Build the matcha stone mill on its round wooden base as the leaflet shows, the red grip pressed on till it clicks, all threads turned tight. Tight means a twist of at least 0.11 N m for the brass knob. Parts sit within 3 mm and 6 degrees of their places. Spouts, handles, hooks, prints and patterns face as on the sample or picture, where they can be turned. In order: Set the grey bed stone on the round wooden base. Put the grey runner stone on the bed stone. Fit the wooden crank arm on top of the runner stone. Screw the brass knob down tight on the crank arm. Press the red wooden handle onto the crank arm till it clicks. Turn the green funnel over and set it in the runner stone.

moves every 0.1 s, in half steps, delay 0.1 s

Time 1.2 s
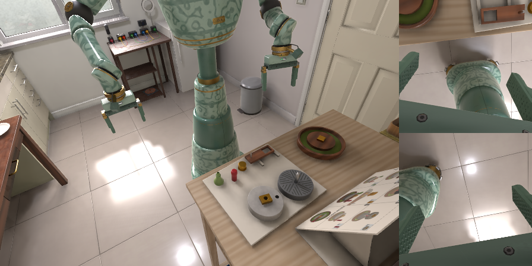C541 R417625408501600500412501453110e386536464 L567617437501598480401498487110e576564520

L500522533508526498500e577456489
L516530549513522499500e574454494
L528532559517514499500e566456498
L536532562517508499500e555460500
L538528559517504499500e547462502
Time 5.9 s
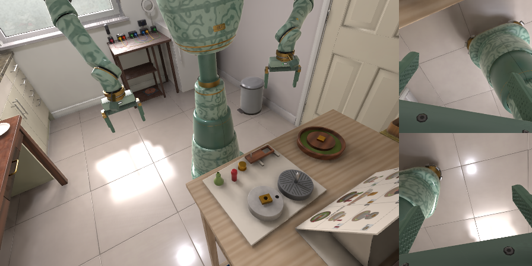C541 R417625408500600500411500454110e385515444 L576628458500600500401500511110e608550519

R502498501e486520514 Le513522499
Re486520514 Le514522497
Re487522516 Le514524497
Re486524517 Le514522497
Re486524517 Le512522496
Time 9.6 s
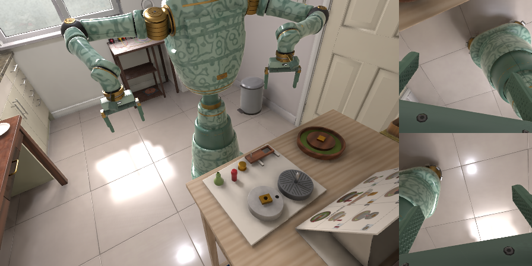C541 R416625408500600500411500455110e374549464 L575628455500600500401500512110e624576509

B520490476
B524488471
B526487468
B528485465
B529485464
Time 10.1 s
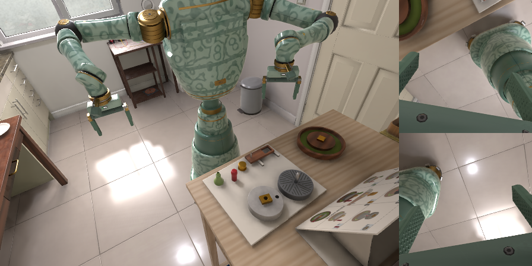C541 R404625403500600500407500464110e368549463 L567628434500600500403500522110e622576485

L500500500 B530485463
B531485462
B530485463
B528485466
B525487469
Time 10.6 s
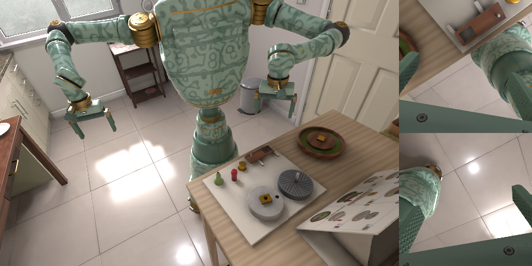C541 R388625399500600500403500478110e361549464 L554628406500600500407500536110e615576450

B522489473
B518491478
B514493483
B509495489
B505498494
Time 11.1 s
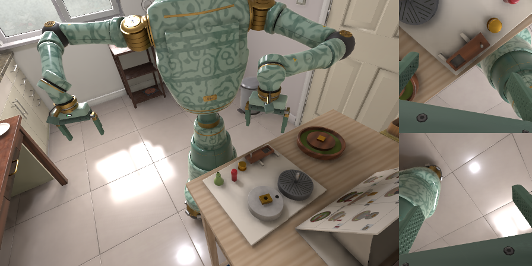C541 R377625398500600500401500486110e356549464 L543628391500600500410500543110e607576427

hold
hold
hold
hold
L508504492500500500460
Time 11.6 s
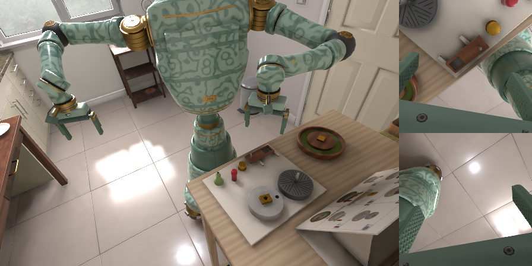C541 R377625398500600500401500487110e355549465 L543628390500600500410500544110e606576424

L523508481500500500460
L542516463500500500461
L558522446
L568532438
L571540435
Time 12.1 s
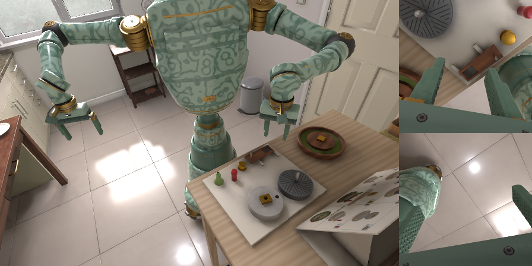C541 R377625398500600500401500487110e355549465 L551632382500600500410500544050e608578427

L571552437
L563562443
L550574456
L532576469
L516562483
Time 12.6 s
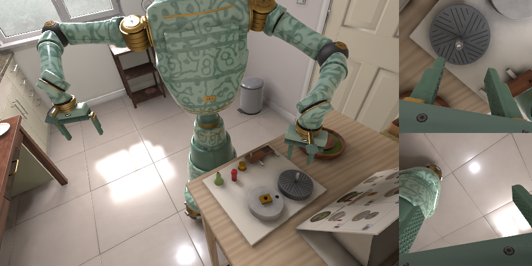C541 R377625398500600500401500487110e355549465 L569649366500600501410500544050e606585428

L506540493
L500518498
hold
L500500500500500500500
hold
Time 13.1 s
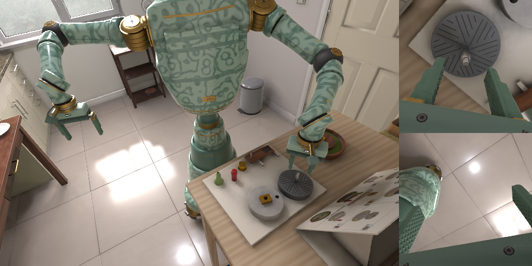C541 R377625398500600500401500487110e355549465 L571657365500600500410500544050e603590428

hold
L498508501
L498518501
L500534500
L500546498
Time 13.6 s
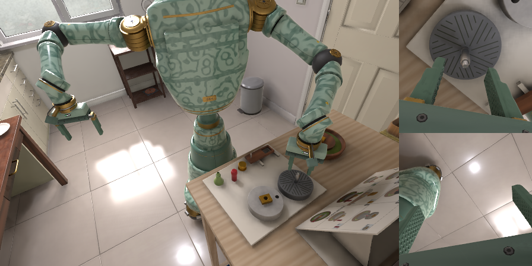C541 R377625398500600500401500487110e355549464 L570659365500600500410500544050e602591428

L500550500
L498544501
L500534502
L500524500
hold
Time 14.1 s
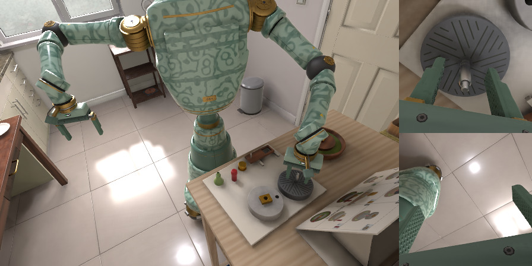C541 R377625398500600500401500487110e355549464 L570671364500600500410500544050e598596428

hold
hold
L502500500
L502500500500500502460
L500500500500500502460
L500498502500500500460
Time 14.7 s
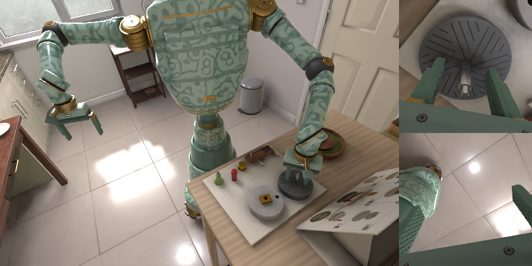C541 R377625398500600500401500487110e355549465 L570672364500600500410500544050e598597428

L500498502500500500480
hold
L500498500500500500500
hold
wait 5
L500482500
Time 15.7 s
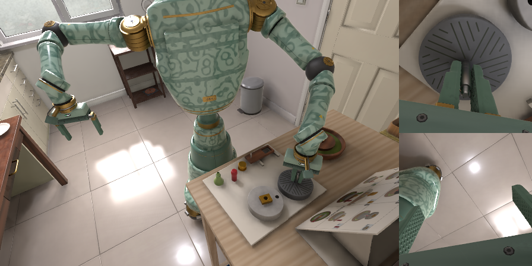C541 R377625398500600500401500487110e355549464 L570672364500600500410500544013e598597428

L505466505
L523454526
L545448554500502500500
L562454575500504500500
L569466582500504500500
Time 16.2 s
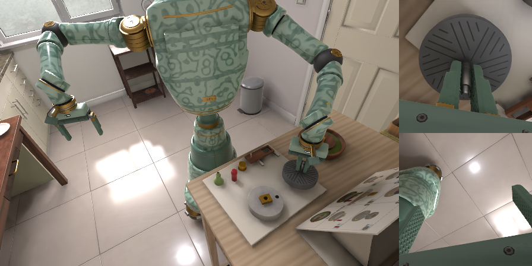C541 R377625398500600500401500487110e355549464 L577663372500600500411500545013e606592434

L572476587500504500500
L574478588502504500500
L572482587502504500500
L574484588500504500500
L575486590500504498500
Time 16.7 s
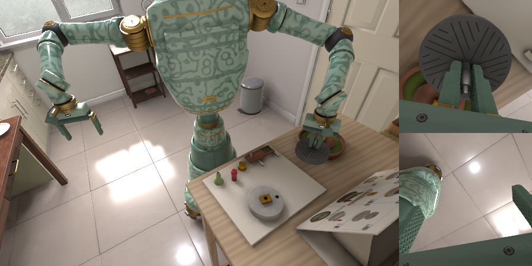C541 R377625398500600500401500487110e355549465 L596658395500600500413500548013e623583456

L574486588500504498500
L568492584502504500500
L562500575502504500500
L545508554
L524512528
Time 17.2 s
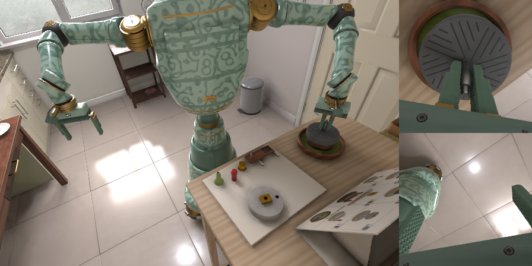C541 R377625398500600500401500487110e355549465 L614657416500600500414500552013e630568476

L510506511
hold
hold
hold
L498502500
L500510500
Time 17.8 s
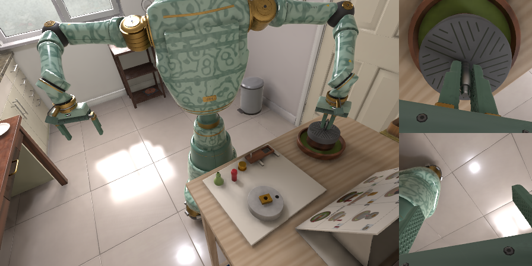C541 R377625398500600500401500487110e355549465 L616659418500600500414500552013e630566478

L500514500498502500500
L500514500
L500510502
L500506502
L498502500
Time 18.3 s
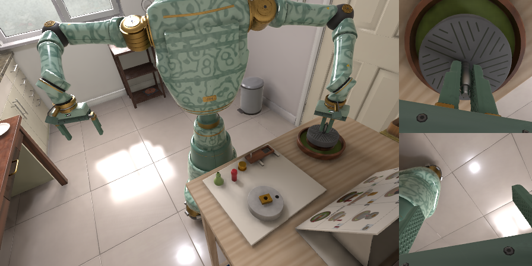C541 R377625398500600500401500487110e355549464 L616664418500600499415501553013e630569477

hold
L500494500
hold
hold
L500500500
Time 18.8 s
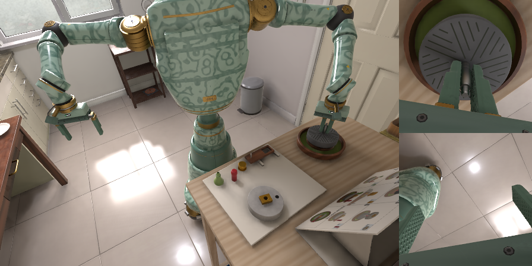C541 R377625398500600500401500487110e355549464 L616664418500600499415500553013e630569477

L500504502
L498506501
L500504500
L500500500
hold
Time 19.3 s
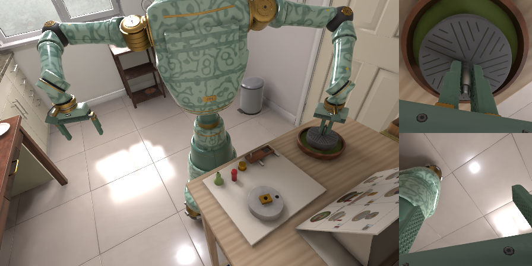C541 R377625398500600500401500487110e355549464 L616666418500600499415501553013e630570477

hold
hold
hold
L498498501
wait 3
L498502500500500500540
L498502500500500500540
L500500502500500500540
L501500502500500500516
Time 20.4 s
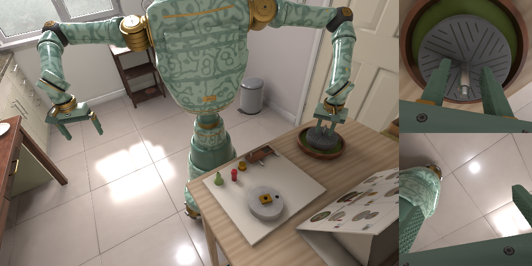C541 R377625398500600500401500487110e355549464 L616667418500600500415501553052e630571476

hold
L500500500
hold
hold
L500492500
L500478500
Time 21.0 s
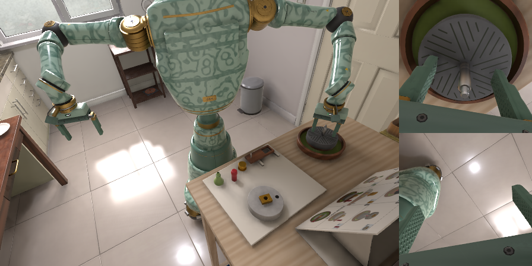C541 R377625398500600500401500487110e355549464 L616667418500600500415500553068e630571476

L497458497500498500500
L493434494
L475436477500492500500
L448460451500484500500
L426484433500480500500
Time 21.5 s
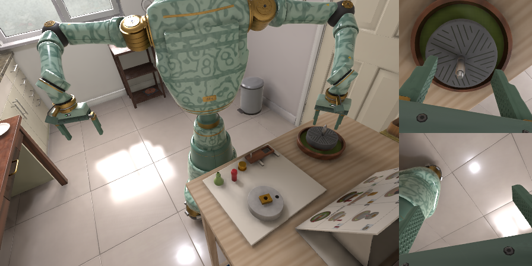C541 R377625398500600500401500487110e355549464 L612654415501600499412501548068e631566478

L421496428500478500500
L421502428500478500500
L421506427500478500500
L423510428500478500500
L423510428500476500500
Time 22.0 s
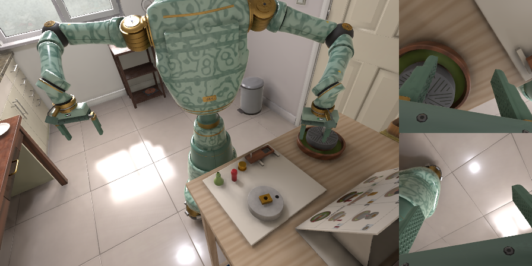C541 R377625398500600500401500487110e355549464 L591654395500600500405501530068e625581460

L421508427500476500500e452530417
L420508429498478500500
L420510429498478500500
L422510430500478500500
L423510428500478502500
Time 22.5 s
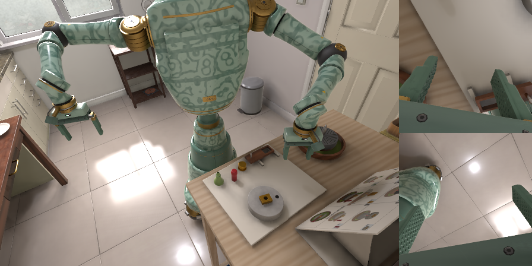C541 R377625398500600500401500487110e355549464 L569657376501600500400501508068e611590437

L423508428498478501500
L422510430498478500500
L422514430498478500500
L428518433498478500500
L431522436498480501500
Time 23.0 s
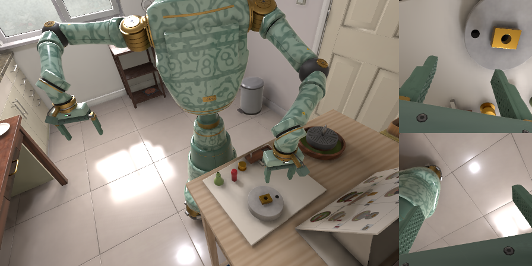C541 R377625398500600500401500487110e355549465 L550659358500600500401500490068e588593418

L446524450498486501500
L468524470498492500500
L489518487498496500500
L499510498
hold
